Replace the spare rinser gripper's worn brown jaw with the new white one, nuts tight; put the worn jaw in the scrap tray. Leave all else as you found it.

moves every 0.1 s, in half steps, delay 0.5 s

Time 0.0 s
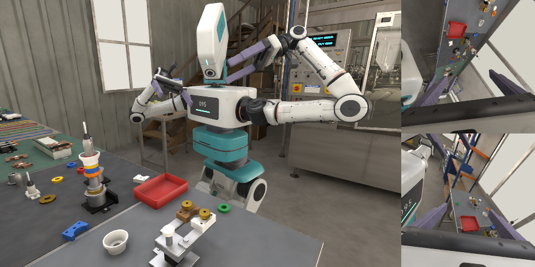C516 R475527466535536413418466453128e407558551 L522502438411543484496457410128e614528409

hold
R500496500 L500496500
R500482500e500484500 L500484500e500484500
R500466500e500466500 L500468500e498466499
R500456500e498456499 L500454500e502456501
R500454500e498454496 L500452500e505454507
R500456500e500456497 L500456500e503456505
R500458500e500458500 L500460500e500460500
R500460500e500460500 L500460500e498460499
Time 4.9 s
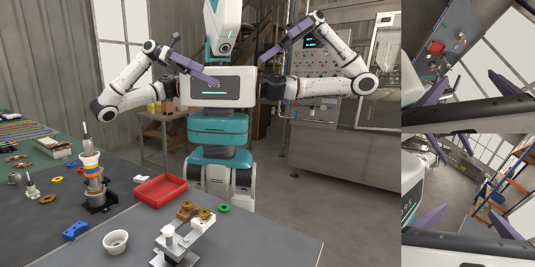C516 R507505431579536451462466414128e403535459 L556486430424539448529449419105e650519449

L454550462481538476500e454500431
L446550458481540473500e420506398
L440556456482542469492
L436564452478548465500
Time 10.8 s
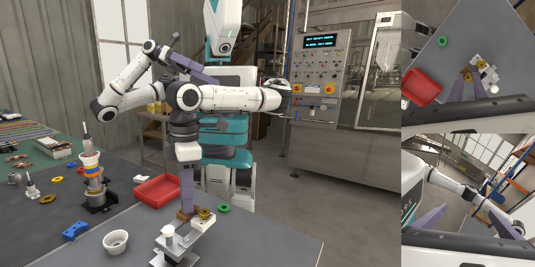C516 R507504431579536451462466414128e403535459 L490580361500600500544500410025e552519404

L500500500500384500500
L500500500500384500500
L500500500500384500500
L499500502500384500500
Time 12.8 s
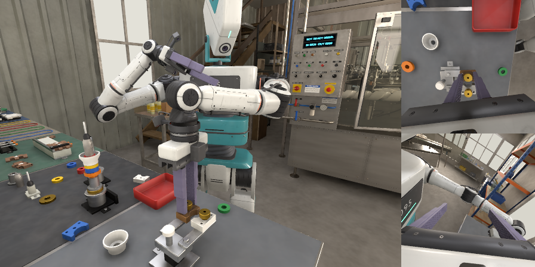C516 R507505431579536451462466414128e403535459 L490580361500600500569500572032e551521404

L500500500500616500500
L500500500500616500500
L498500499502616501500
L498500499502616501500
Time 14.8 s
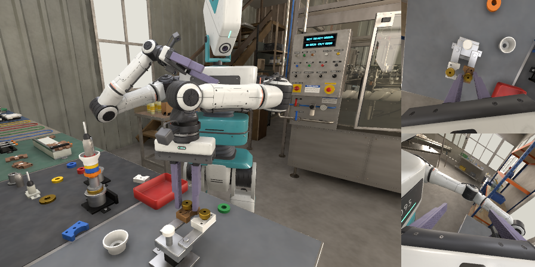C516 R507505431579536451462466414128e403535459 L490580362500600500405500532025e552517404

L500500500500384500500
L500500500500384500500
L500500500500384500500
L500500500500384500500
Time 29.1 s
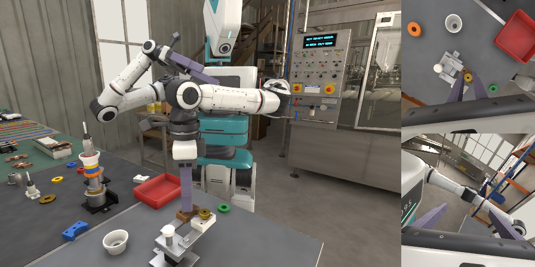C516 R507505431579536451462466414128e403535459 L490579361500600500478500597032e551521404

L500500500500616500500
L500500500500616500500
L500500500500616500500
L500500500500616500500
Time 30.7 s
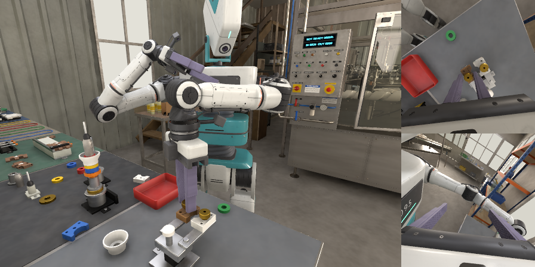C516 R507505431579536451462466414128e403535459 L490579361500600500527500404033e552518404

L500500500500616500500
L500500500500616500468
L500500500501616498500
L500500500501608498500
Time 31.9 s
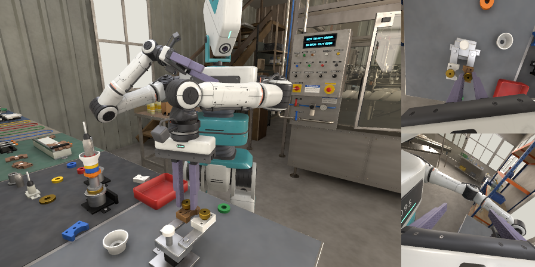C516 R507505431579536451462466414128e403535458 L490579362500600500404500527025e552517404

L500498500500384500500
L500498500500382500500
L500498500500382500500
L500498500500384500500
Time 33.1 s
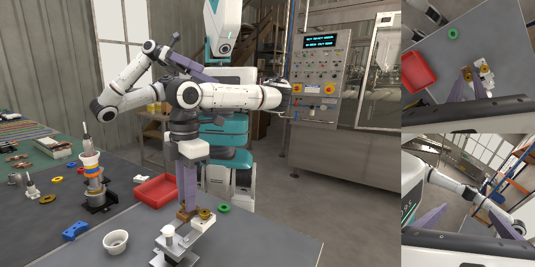C516 R507505431579536451462466414128e403535458 L490579361500600500562500422025e552518404

L500498500500382500500
L500498500500382500500
L500498500500384500500
L500500503500384500500
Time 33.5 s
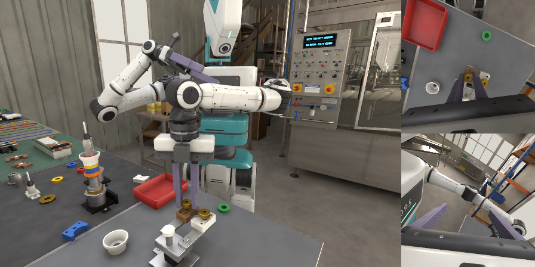C516 R507505431579536451462466414128e403535459 L490579361500600500600500509025e552520404

L499502502500384500500
L500500500500392500500
L500496500502434501500e499506502
L500492500502476501500
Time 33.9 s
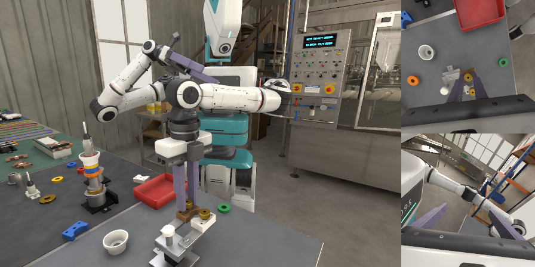C516 R507505431579536451462466414128e403535459 L490578361500600500564500577025e552520404

L500494500500496500500
hold
hold
hold
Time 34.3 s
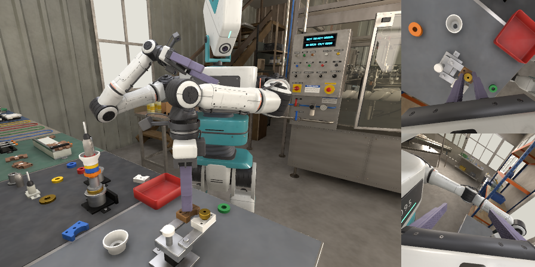C516 R507505431579536451462466414128e403535459 L490578361500600500477500597025e551521404

L500492500
L502484501
L506472500
R500500497500500500496 L514464499500502500500
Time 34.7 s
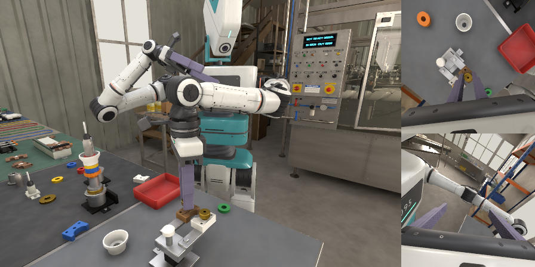C516 R507505431579536451462466414128e403535459 L490577362500600500473500596025e551521404

R502502486503498505500 L535464496501506498500
R502506470508498512486 L559470493501510498500
R502516443514498518500 L586482490500512500500
R499530422520498523485 L606492492502516501500
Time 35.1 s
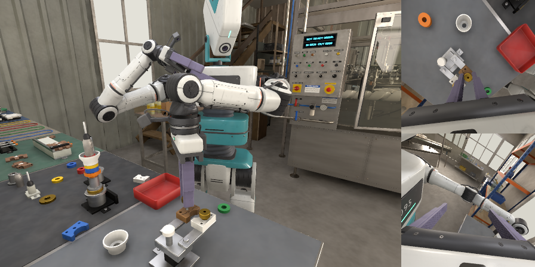C516 R507505431579536451462466414128e403535459 L491574361500600500473500596025e552519404

R494546407523502525500 L616498490503518500500
R488560399521506524490 L616500490501518498500e602498499
R482574396520510520500 L603500492501516498500e591492505
R478584401518516516492 L587498491500512500500e577484509
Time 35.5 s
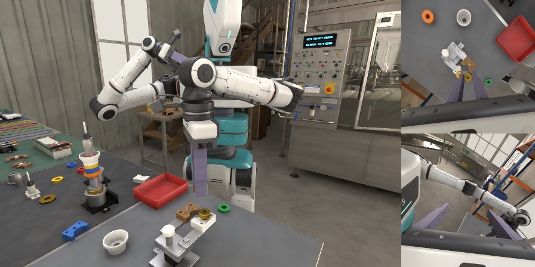C516 R507506424577545454466469411114e405531455 L503567360500600499480501598025e564518401

R477590405516518512500 L562500493501508498500e553486509
R476592409515520508493 L540498497501506498500
R473598412513522503500 L517500499
R473596415513522501494 L504498498
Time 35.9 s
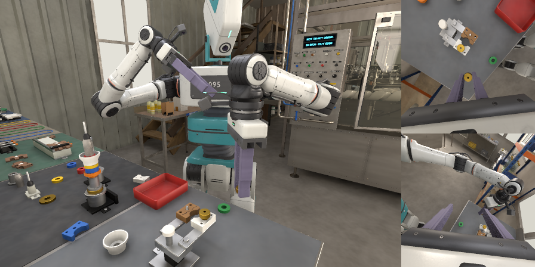C516 R505519402566565462468479408093e411528448 L528567358500600500493500600025e587519400

R473598418513522498500 L500500500
R475600419511522496496
R478600431510520498500
R481594446507518498500
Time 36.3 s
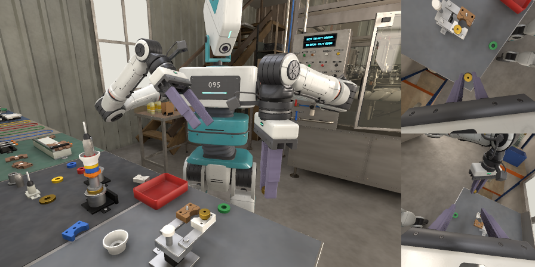C516 R500539382556573462456488411078e415534447 L537567357500600500498500600025e595517401

R485586463504514498500
R491578476501508498500
R496562489
R500546497
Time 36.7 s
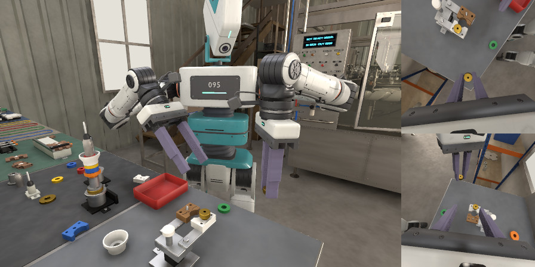C516 R495561365552576462443497418068e419541446 L537567357500600500498500600025e595517401

R500528500
R499516502500502500460
R497506500500500500460
R500502500500500500460
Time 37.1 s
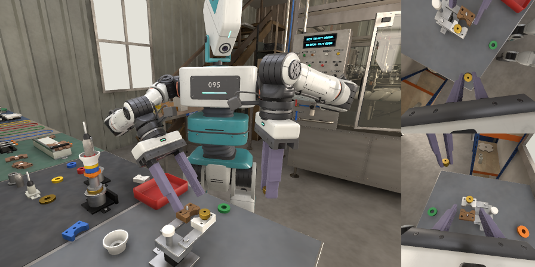C516 R493578359550577460438500421068e421547448 L537567357500600500498500600025e595517401

R500500500500500500460
R500500500500500500490
R500500500500500500490
R500498500500500500490
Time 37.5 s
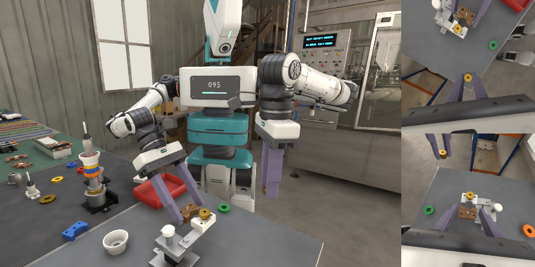C516 R492582360550577460438500422067e421549449 L537567357500600500498500600025e595517401

hold
hold
R500500500
hold
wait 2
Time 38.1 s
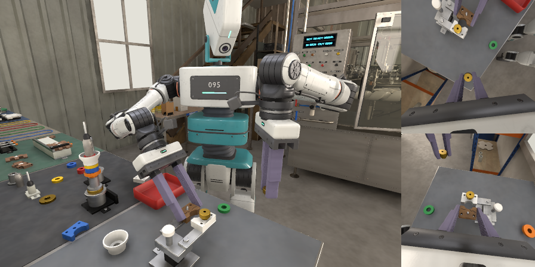C516 R492582359550577460438500422051e421549449 L537567357500600500498500600025e595517401

R500492500
R500482500
R500466500
R500452500
R499438504506498502500
R497430513510498504500
R484434531513496506500e499462486
R471450552513494509500
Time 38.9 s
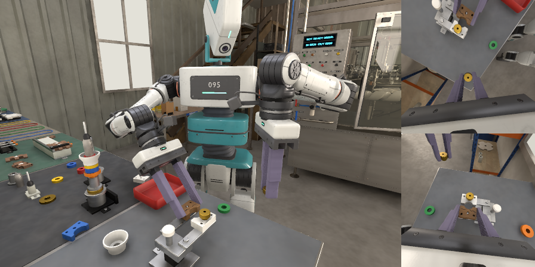C516 R492578359550577460438500422051e421548448 L537567357500600500498500600025e595517401

R454474574510494506500
R441498592507494504500
R439522600503494500500
R444540603498494496500
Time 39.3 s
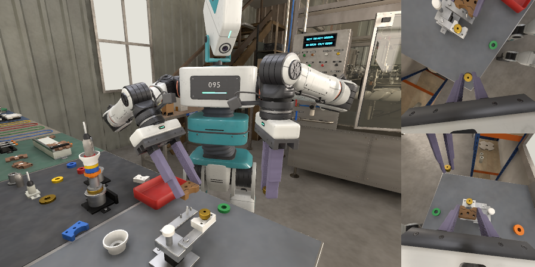C516 R491564363549580466439503421051e421539444 L537567357500600500498500600025e595517401

R451556601494496495500
R461566596492496493500
R470568586492496493500
R476560570492498493500
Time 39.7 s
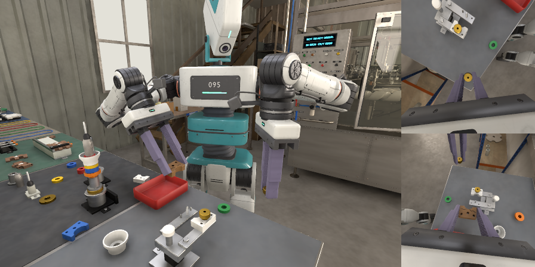C516 R479562382547583471442504419051e408541455 L537567357500600500498500600025e595517401

R483544549494498495500
R491528532495498496500
R497514513
hold
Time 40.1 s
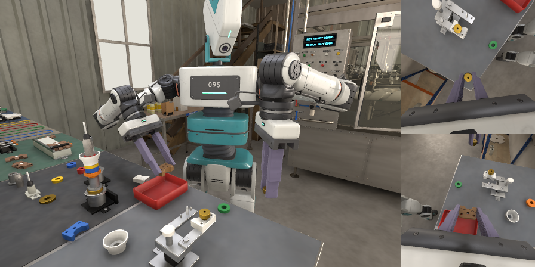C516 R470576402551579467444502417051e394548482 L537567357500600500498500600025e595517401

R500500500
hold
R500502500
R498510499
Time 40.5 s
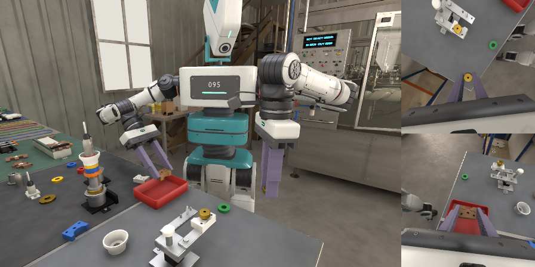C516 R468583410554576465445500416051e390547495 L537567357500600500498500600025e595517401

R497522497
R498538496
R498550496
R498550499
R499544502
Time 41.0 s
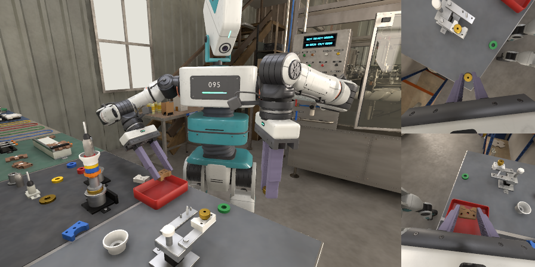C516 R468583410554576465445500416051e390548494 L537567357500600500498500600025e595517401

R500528500
R500516500499500502510
hold
hold
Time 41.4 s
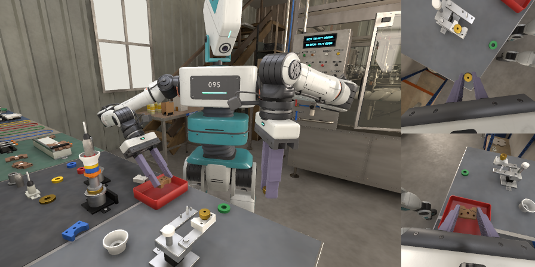C516 R468592409554576465445501416051e392551496 L537567357500600500498500600025e595517401

hold
hold
hold
R500490500
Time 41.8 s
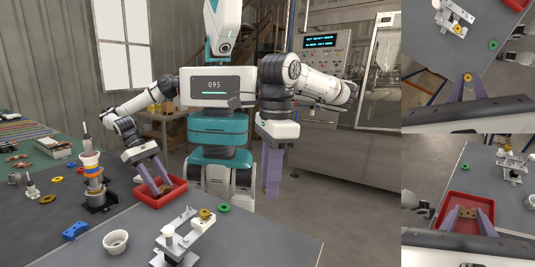C516 R468598409554576465445500416052e392552497 L537567357500600500498500600025e595517401

R500478500
R499464502500498500500
R496452505500492503500
R491448513499478507500
R485456524495462512503
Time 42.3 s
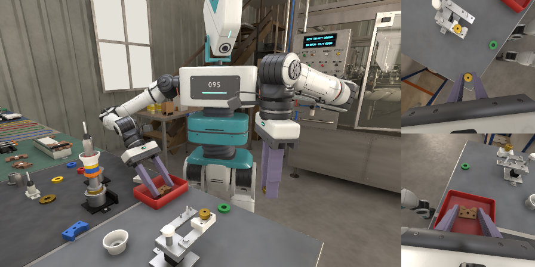C516 R468597409554577465445500416061e392552497 L537567357500600500498500600025e595517401

R475472534493440517500
R466486545493424523500
R461496551493412526500
R455502554492406527504
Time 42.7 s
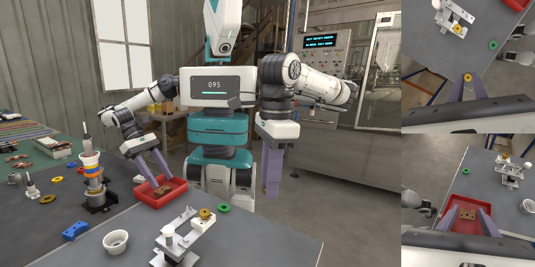C516 R467587411554578469452498412061e391548495 L537567357500600500498500600025e595517401

R451504553491404529500
R450504551491404529500
R451508547491408529500e498464472
R453510541492416527500e488444484
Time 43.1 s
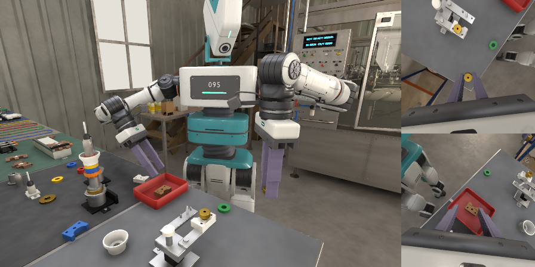C516 R461583419553584489496490401064e390545491 L537567357500600500498500600025e595517401

R460514534494432522500e489452491
R470518525497450516500
R482518514498472509500
R495516506497488503500
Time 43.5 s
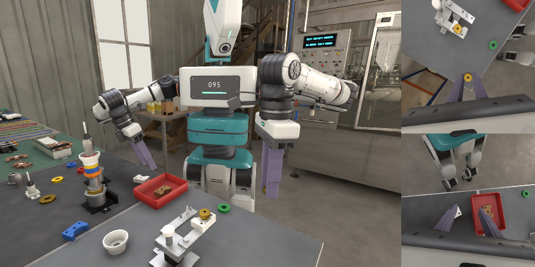C516 R449584431527595516572491431065e391540482 L537567357500600500498500600025e595517401

R499510502499496502500
hold
hold
R500508500500500500500
